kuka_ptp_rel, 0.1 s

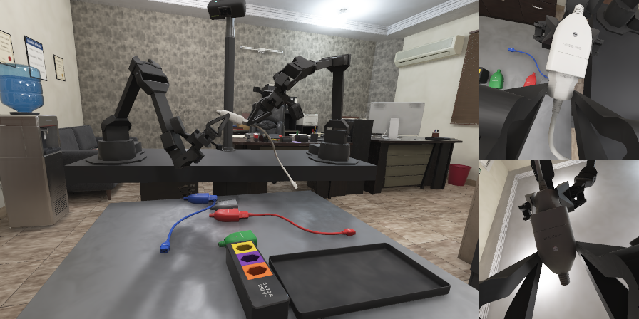R joints 50 42 112 153 116 -161, 310 -47 293, 3 67 74, -100 2 2, 42. L joints 51 11 95 34 48 122, 312 29 274, -2 -63 -78, -100 3 0, 31. Camera 994 -90 296, -97 13 -20, 12 99 3

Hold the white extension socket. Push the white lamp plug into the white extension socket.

R: PTP_REL {A1 0.00, A2 0.07, A3 -0.03, A4 0.11, A5 0.00, A6 0.00}
R: GRIP(32.4)
L: PTP_REL {A1 -0.06, A2 0.13, A3 -0.12, A4 0.00, A5 0.10, A6 -0.03}
L: GRIP(20.7)
